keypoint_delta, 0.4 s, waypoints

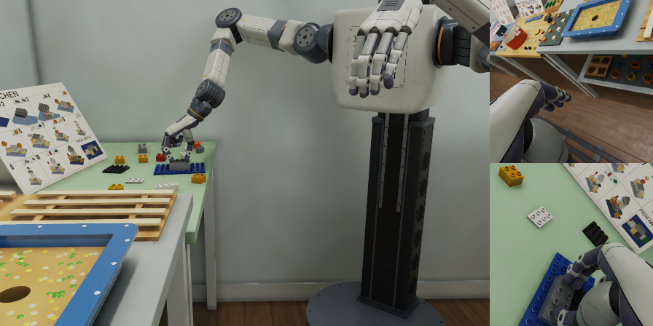R -210 345 1330, 0 100 0, -99 0 -12, 31, tips 15 24 124, 23 70 126, 6 70 125, -10 40 66, -22 39 60. L 203 65 699, 0 100 0, 64 0 77, 96, tips 15 12 123, 21 -106 124, 4 -106 125, -13 -107 122, -28 -104 102. Base. Camera 1150, 0 26 96, 100 1 0

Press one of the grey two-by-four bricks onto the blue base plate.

R500506500504500501495501500t500499500i501502500m500500500r500500500l500500500 L500500500
